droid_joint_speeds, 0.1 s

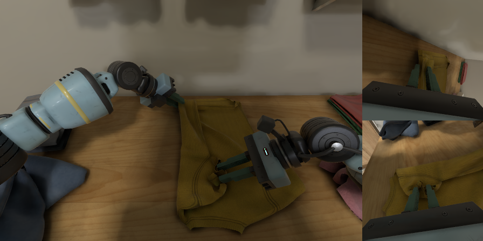R joints 91 58 -65 124 -77 51 -38, 426 -102 31, 0 79 -62, 100 0 0, 20. L joints 107 21 -71 71 88 -52 44, 689 9 32, 31 -66 -69, -7 -74 67, 17. Torso joints 301. Base. Head 0 45. Camera 228 0 404, 71 0 -71, 0 -100 0

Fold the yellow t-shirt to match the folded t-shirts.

[0.04, 0.13, 0.09, 0.02, 0.22, 0.05, -0.12, 0.79, 0.04, 0.12, 0.03, 0.16, 0.02, -0.07, 0.07, 0.84, -0.001, 0.000, 0.000, 0.00, 0.00, 0.00]
